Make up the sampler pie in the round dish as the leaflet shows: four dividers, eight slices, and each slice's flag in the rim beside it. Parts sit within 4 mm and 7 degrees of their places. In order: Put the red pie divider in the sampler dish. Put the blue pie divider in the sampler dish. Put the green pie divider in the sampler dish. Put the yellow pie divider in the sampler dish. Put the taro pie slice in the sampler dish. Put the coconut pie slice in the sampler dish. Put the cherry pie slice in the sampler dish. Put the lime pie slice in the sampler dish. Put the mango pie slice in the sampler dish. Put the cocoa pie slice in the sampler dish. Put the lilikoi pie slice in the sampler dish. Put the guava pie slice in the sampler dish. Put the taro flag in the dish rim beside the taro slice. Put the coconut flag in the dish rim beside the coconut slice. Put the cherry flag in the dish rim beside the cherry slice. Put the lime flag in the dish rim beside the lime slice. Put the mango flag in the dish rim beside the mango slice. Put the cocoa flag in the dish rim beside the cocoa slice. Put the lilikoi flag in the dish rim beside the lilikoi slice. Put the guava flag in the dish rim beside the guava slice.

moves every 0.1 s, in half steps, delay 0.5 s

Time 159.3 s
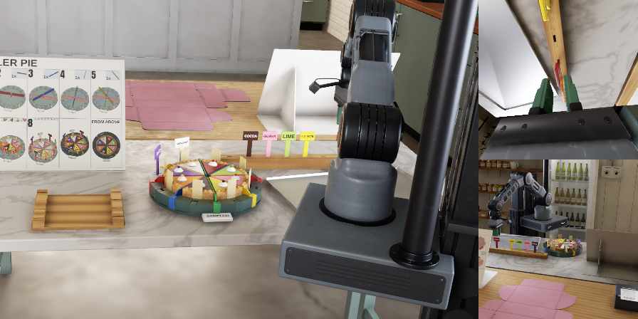C521 R583648723500600500478500597022e576562647

R500530500
R500532500500500500492
R500528500
R500520500500500500478
R500510500
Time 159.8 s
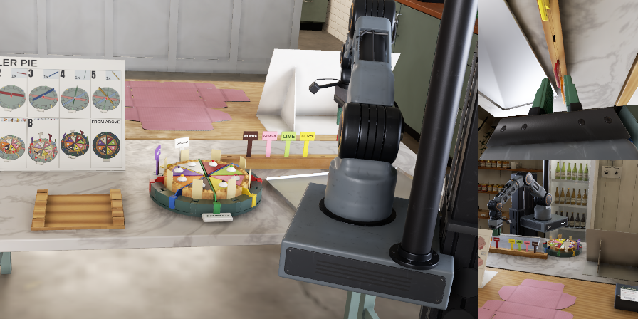C521 R583649723500600500478500597022e576562648

R500504500
hold
hold
hold
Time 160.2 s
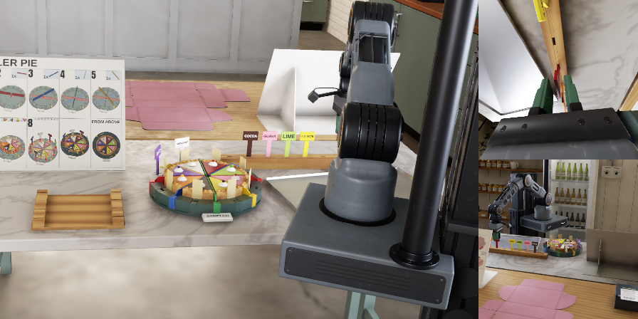C521 R583656723500600500478500597022e577565650

R500498500
R500484500
R500468500
R500454500
